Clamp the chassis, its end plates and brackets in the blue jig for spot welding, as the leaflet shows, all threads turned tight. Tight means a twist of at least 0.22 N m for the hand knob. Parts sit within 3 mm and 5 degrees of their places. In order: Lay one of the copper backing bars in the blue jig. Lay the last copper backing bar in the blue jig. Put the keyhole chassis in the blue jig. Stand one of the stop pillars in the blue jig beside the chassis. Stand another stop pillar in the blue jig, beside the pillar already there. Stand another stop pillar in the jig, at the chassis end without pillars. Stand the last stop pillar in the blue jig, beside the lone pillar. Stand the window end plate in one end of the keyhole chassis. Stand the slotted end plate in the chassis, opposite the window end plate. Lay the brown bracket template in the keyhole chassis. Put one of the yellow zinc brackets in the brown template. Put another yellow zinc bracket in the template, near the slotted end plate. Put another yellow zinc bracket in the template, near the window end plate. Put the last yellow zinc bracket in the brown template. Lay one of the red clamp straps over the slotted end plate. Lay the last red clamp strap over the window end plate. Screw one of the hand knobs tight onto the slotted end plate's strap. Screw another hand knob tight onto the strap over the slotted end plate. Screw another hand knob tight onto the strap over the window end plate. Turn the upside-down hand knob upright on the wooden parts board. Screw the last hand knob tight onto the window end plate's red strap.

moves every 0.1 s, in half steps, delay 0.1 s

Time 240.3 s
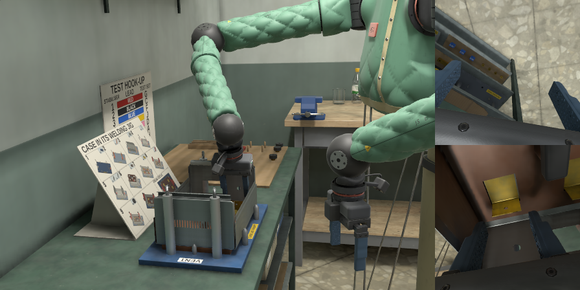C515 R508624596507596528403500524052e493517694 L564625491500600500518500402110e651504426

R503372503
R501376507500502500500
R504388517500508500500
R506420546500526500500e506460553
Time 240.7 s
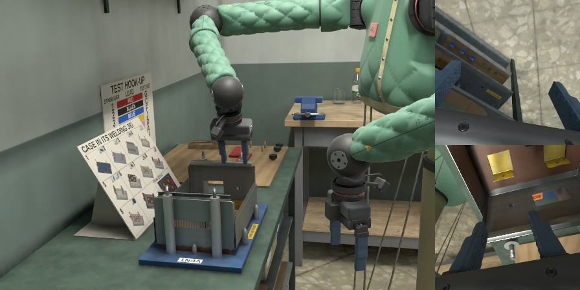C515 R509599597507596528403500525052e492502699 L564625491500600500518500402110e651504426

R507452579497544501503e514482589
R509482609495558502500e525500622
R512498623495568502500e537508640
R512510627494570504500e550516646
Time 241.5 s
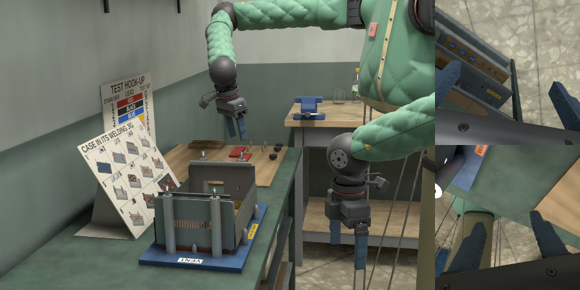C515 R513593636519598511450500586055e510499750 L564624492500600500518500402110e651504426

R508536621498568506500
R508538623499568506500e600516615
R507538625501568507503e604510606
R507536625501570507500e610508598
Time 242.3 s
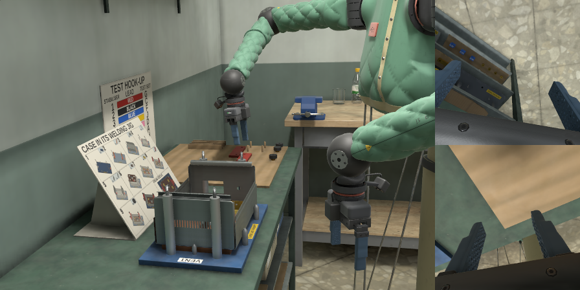C515 R517611691511599493552500585058e558505797 L564624491500600500518500402110e651504426

R506536627507568505500
R507536625507568505500
R507536625507570505500
R508536623506568502500
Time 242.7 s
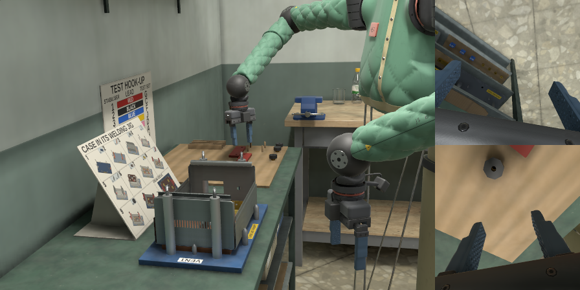C515 R519618717504600494587500549058e582504808 L564624492500600500518500402110e650505426

R506536627506568502503
R506536627508568501500
R507536619508566501500
R508540602506556501500
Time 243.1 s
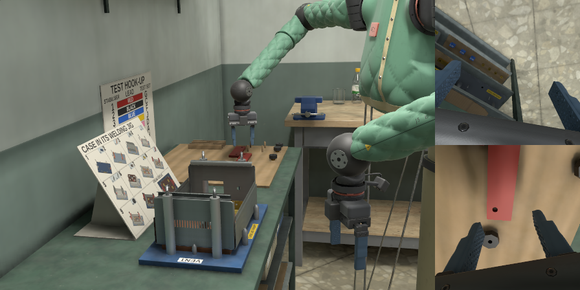C515 R520627743500600497600500501061e599502813 L564624492500600500518500402110e650505426

R507542575504540500500
R505544544503524499500
R501538513
R500522500
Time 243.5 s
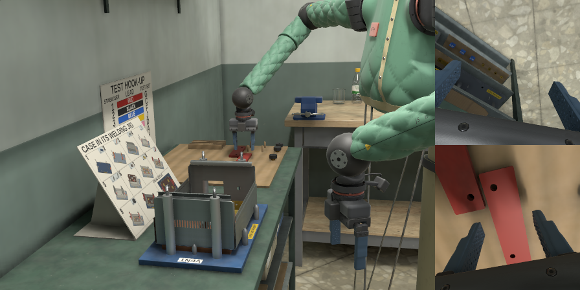C515 R522636757501600499597499476061e602501814 L564624492500600500518500402110e650505426

R503504499502500501500
hold
hold
hold
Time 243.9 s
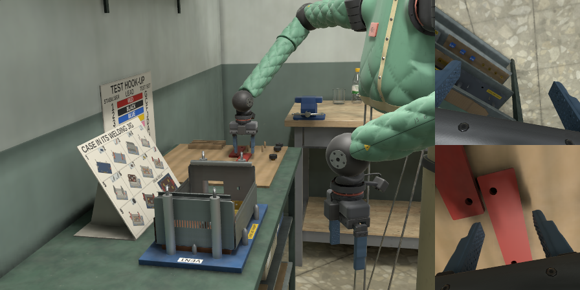C515 R522638757500600500597500475061e601502814 L564624492500600500518500402110e650505426

hold
R499498497
R500498496
hold
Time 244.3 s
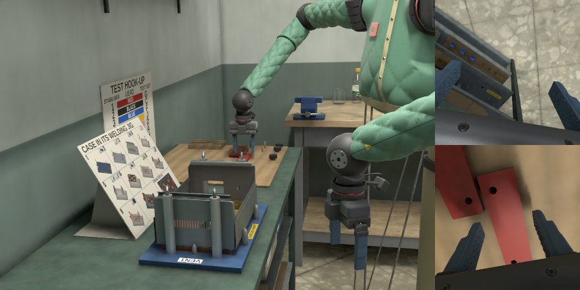C515 R521638757500600500597500475061e600502813 L564624492500600500518500402110e650505426

hold
hold
R503510499
R502524501
R500528500
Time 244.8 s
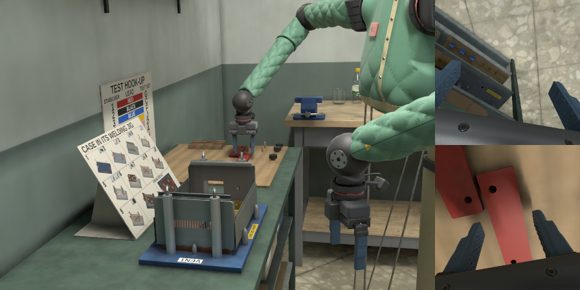C515 R521639757500600500597500475061e600502813 L564624492500600500518500402110e650505426

R501522498
R503512499
hold
hold
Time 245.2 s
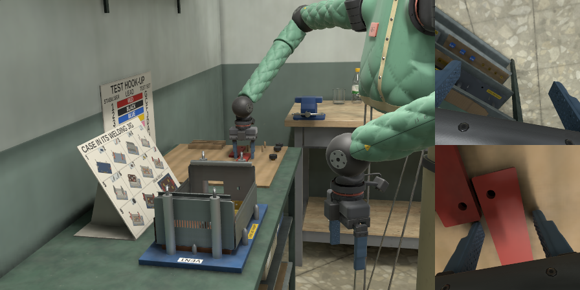C515 R521644757501600500597500475061e596504812 L564624492500600500518500402110e650505426

R503496499500500500460
R502496501500500500460
R502498501500500500460
R503498499500500500460
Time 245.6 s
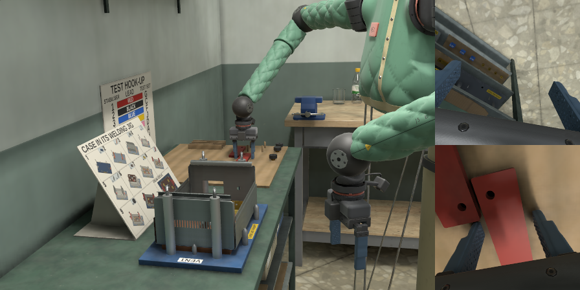C515 R521644757501600500597500475053e596504812 L564624492500600500518500402110e650505426

R503498499499500502490
R503498499499500502490
R503498499500500500490
hold
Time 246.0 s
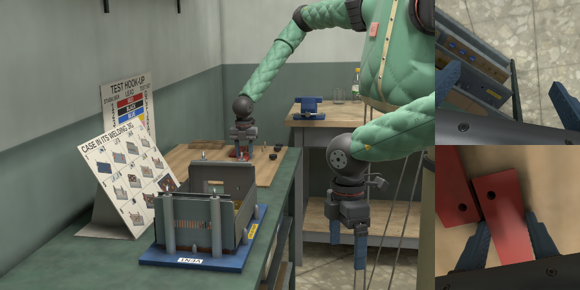C515 R521644757500600500597500475044e596504813 L564624492500600500518500402110e650505426

hold
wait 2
R501476498
R500454496
R497428477499496502500
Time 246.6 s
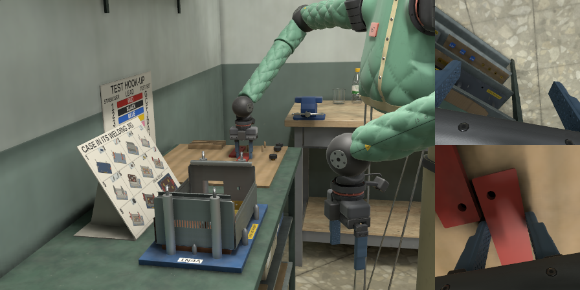C515 R521644757501600500597499475044e597503813 L564624492500600500518500402110e650505426

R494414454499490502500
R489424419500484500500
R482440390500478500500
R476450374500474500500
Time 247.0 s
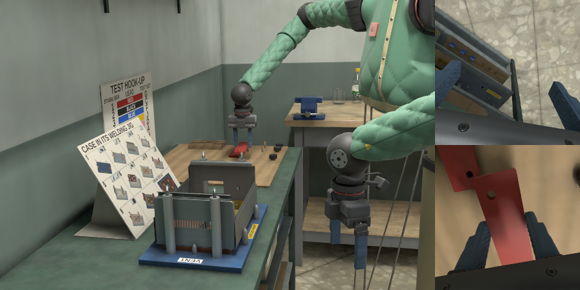C515 R520629748500600500598500482044e600501813 L564624492500600500518500402110e650505426

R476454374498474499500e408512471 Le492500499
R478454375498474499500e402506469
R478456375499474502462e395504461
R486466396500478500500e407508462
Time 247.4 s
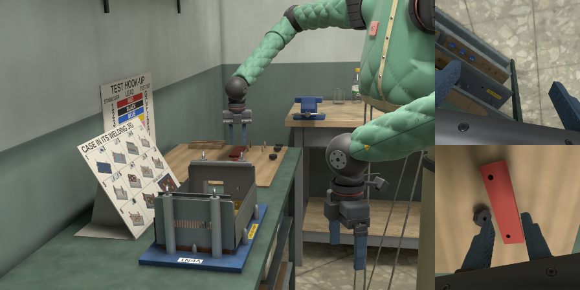C515 R514619722500600500600500500034e583504809 L564625492501600500518500402110e650505426

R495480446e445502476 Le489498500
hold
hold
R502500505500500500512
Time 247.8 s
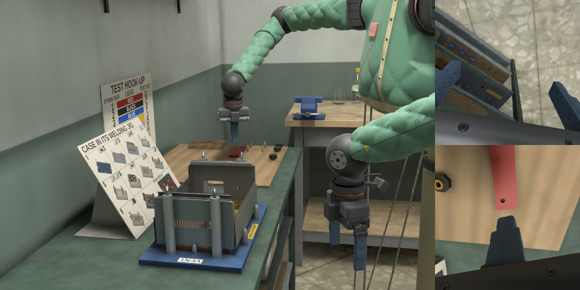C515 R511615708500600500599500510000e572504805 L564625491500600500518500402110e650505426

R502510516500502500500
R500526530500506500540
R500546555500512500500 L500498500
R500560570499516502526
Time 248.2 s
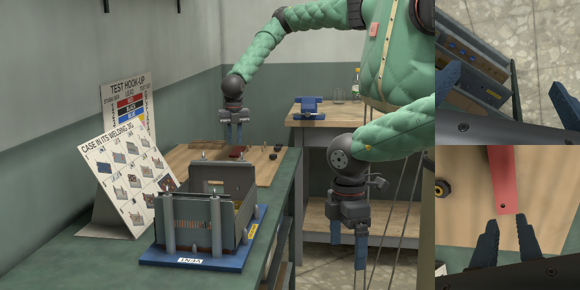C515 R511616710500600500600500509022e573505805 L564624492500600500518500402110e650505426

R501572572499516502500
R503572558500512500500
R503562534500506500500
R502544512
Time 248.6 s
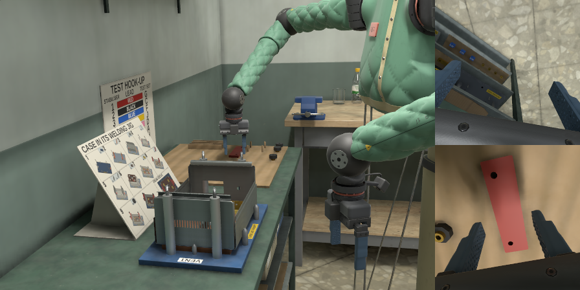C515 R511632725500600500600500498059e577507807 L564624492500600500518500402110e651505426

R501522503
hold
R503496499
hold
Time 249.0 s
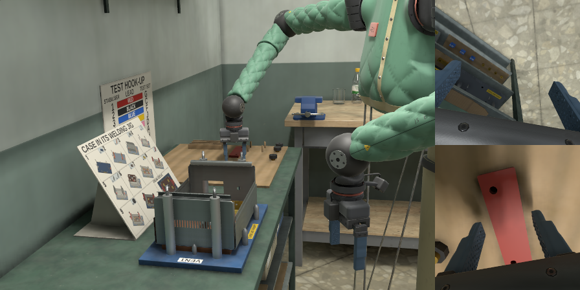C515 R511638727500600500600500497059e576508806 L564624492500600500518500402110e650505426

hold
hold
R501498503
hold
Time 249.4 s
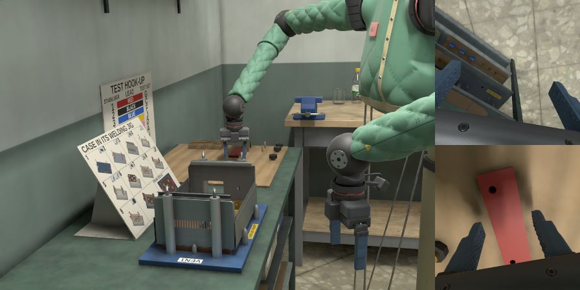C515 R511638727500600500600500497059e576508806 L564624492500600500518500402110e650505426

hold
hold
R503512499500502500500
R501524498e472504488
R501528498
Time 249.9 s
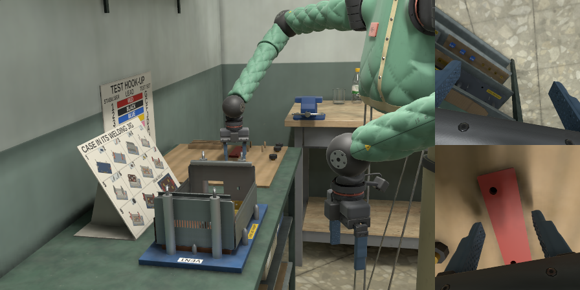C515 R511639727500600500600500497059e575508806 L564624492500600500518500402110e650505426

R501522498
L502498501
R502502501
hold
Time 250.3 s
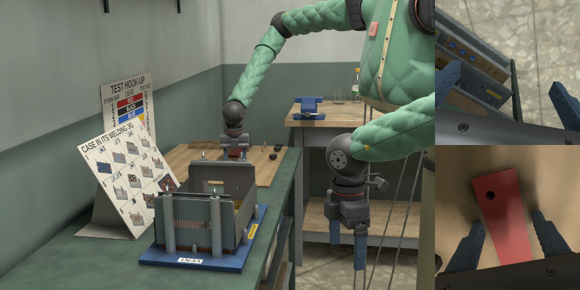C515 R511644726500600500600500496059e572510804 L564625492500600500518500402110e650505426

R504498502500500500460
R502498501500500500460
R502498501500500500460
R503498499500500500460
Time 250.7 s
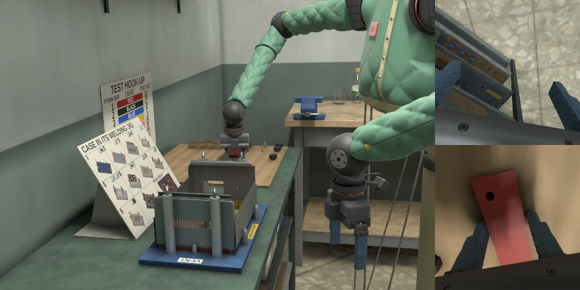C515 R511644727500600500600500496043e572510804 L564624492500600500518500402110e650505426

R503498499500500500490
R503498499500500500490
R503498499500500500490
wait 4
R501478498
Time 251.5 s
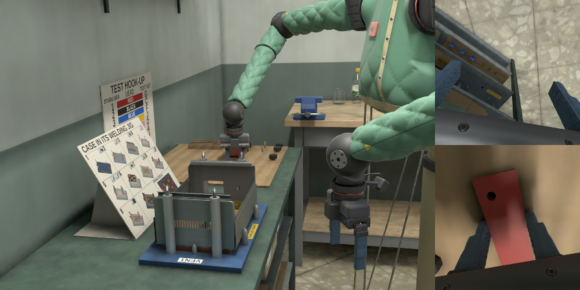C515 R511644727500600500600500496044e572510804 L564624492500600500518500402110e650505426

R500456491500498500500
R495436465499492502500
R490426437499488502500
R487428409500482500500
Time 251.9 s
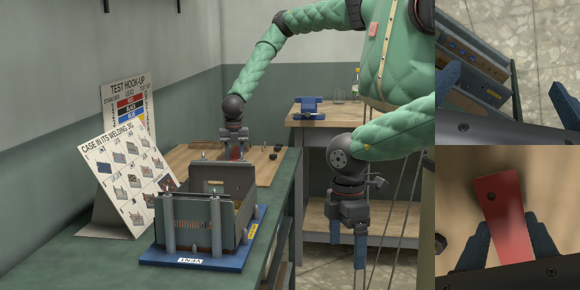C515 R510636722500600500600500500044e573508805 L564624492500600500518500402110e650505426

R484432391500478500500e422494459
R482436381498476499500
R480438385498476499500
R484440386498476499500
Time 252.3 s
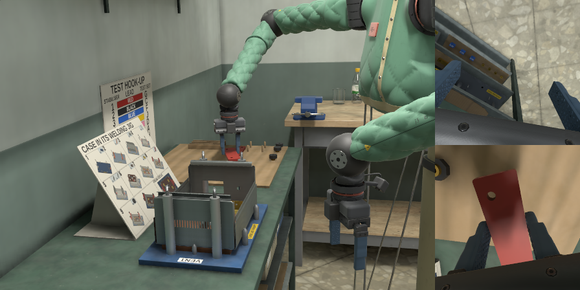C515 R506622700500600500599500516044e561507799 L564624492500600500518500402110e650505426

R485436384499476502500
R485438389499478502500e410492431
R484436386498476499500e407484423
R483436384498476499500e407482414
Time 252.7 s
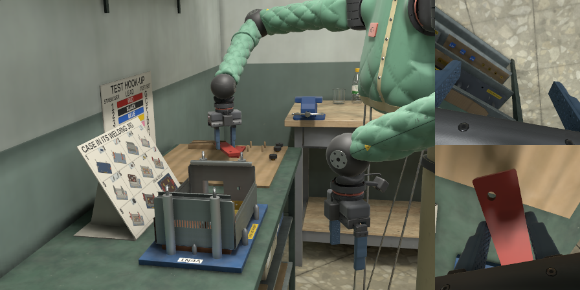C515 R501611676500600501595500532044e543506787 L564624492500600500518500402110e651505426

R482438385498476499500e412480412
R484442386500476500500e415484409
R483438384497476501500e419482401 Le491506500
R484446386497476501500e426480400
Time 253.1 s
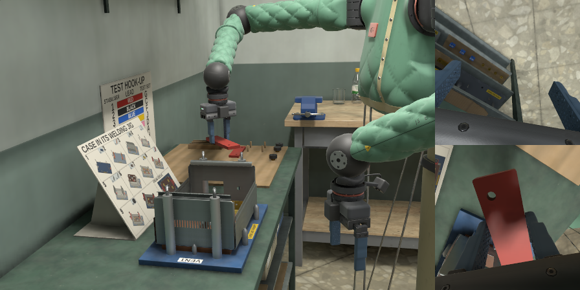C515 R497599651500600501587500549044e525502770 L564625491500600500518500402110e651505426

R483452384498476499500
R481464383500474500500
R480470376498474499500
R482480376497474501500e442500377
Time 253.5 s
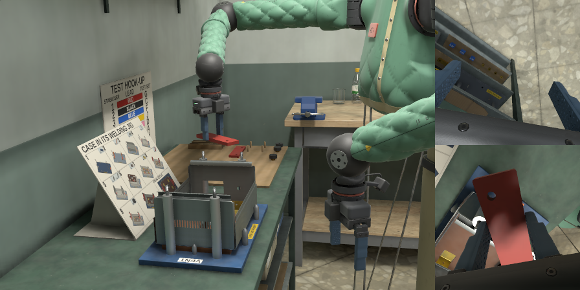C515 R492591626500600501577500564044e509499749 L564624491500600500518500402110e651505426

R482484375497474501500e447498370
R481486374497474501500e453500366
R481486374498474499500e461510368
R481486378500474500500e469510371
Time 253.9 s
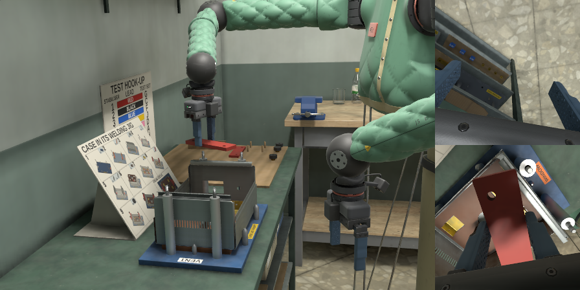C515 R487589599500600500563500577044e498498724 L564625491500600500518500402110e651505426

R483486379499474502500e475506371
R482490376497474501500e481512368
R480486376498474499500e487514368 Le487502499
R480484376498474499500e495518367
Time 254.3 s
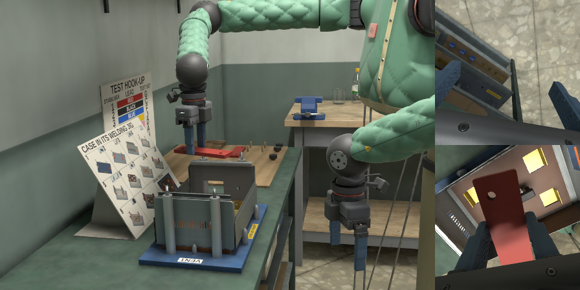C515 R482587573500600500548500588044e492498698 L564625491500600500518500402110e651505426

R481484378497474501500e501518367
R483490384497474501500e506518372 Le485504500
R485494400499478502500e511520385
R488512427499484502500e512528407
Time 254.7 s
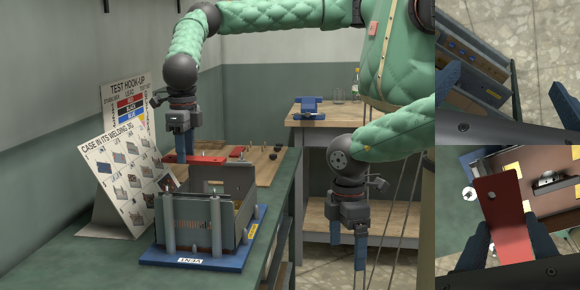C515 R477586547500600500530500595044e491500673 L564625491500600500518500402110e650504426

R491528455498490499500e512532433
R496538485498494499500
R500538500
R500522509
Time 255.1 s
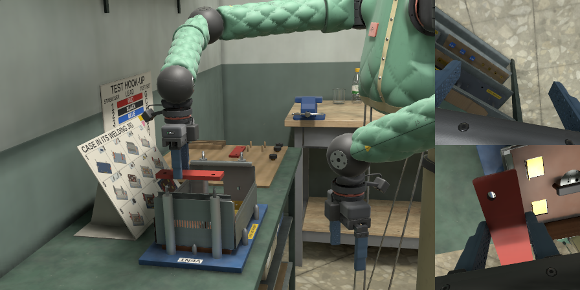C515 R475593538500600500523500597044e492504661 L564625491500600500518500402110e650504426

hold
hold
hold
R502494501
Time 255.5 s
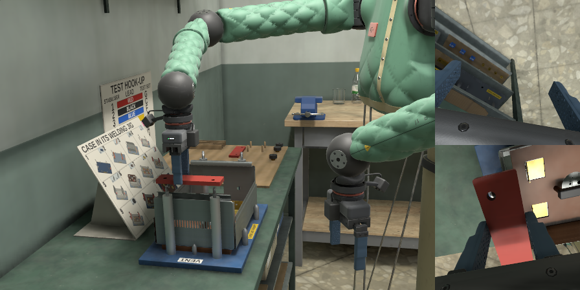C515 R475595538500600500523500597044e492507661 L564624491500600500518500402110e651504426

hold
R503496503
R505500504
R506502502
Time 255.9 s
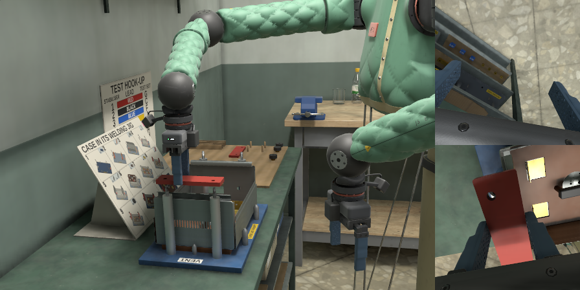C515 R475595538500600500523500597044e492507661 L564625491500600500518500402110e651504426

R506502502
R506504502
R503504503
R503504503
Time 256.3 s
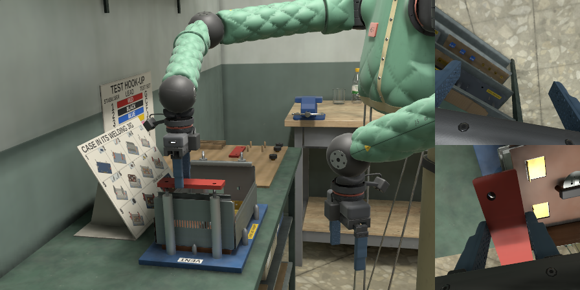C515 R476598538500600500523500597044e493508660 L564624491500600500518500402110e651504426

R501502503
R501504503
R501504503
R504504502
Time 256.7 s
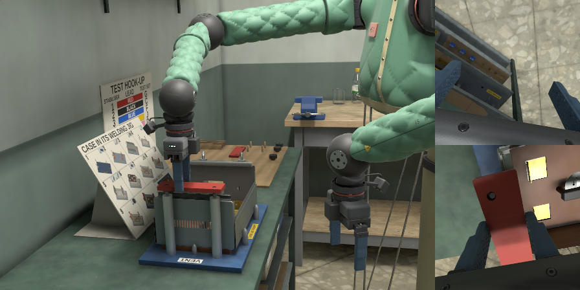C515 R476600538500600500523500597044e493510660 L564624491500600500518500402110e651504426

R504504502
R504504502
R503506503
R503494503
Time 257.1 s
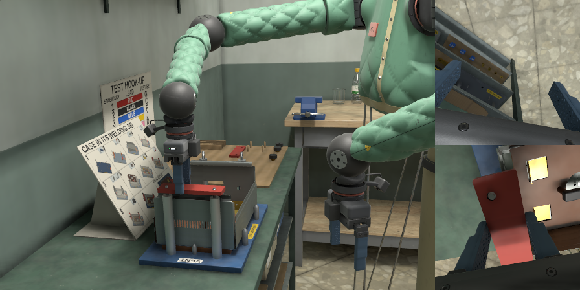C515 R476601538500600500523500597044e493511660 L564624491500600500518500402110e651504426

hold
hold
hold
R503490503
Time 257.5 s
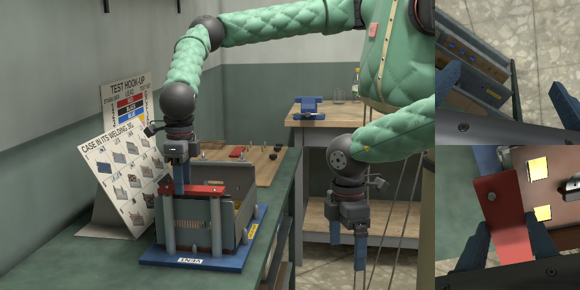C515 R476601538500600500523500597044e493511660 L564625491500600500518500402110e650505426

hold
hold
R501490503
R501490503
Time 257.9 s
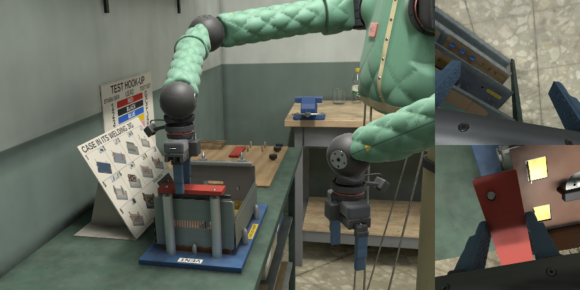C515 R476601538500600500523500597044e493511660 L564624491500600500518500402110e651504426

R501490503
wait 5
R503492503
R502492505
hold
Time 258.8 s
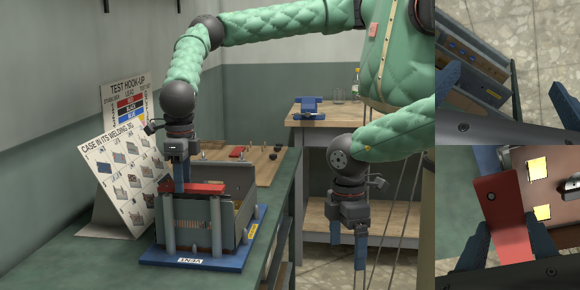C515 R476600538500600500523500597044e493510660 L564624491500600500518500402110e651504426

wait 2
R502496501
R502498501
R504502502
R504504502
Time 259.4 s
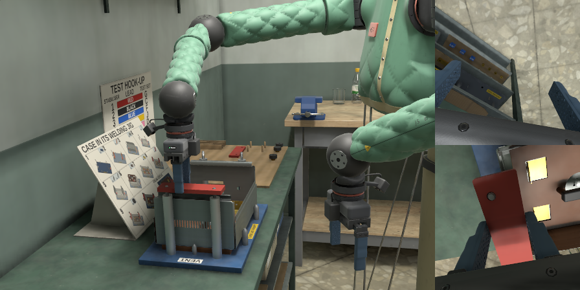C515 R475601538500600500523500597044e493511660 L564624491500600500518500402110e651504426

R504506502
R503506503
R503504503
hold
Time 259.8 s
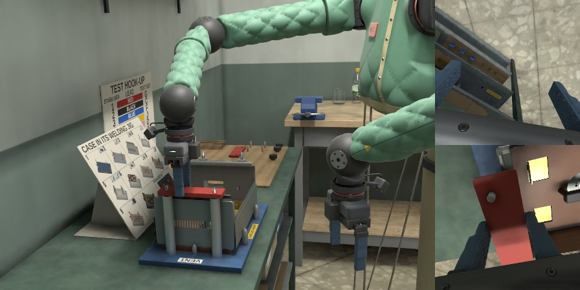C515 R476603538500600500523500597044e493512660 L564624491500600500518500402110e651504426

hold
R503498503500502500512
hold
R501498503500500500500
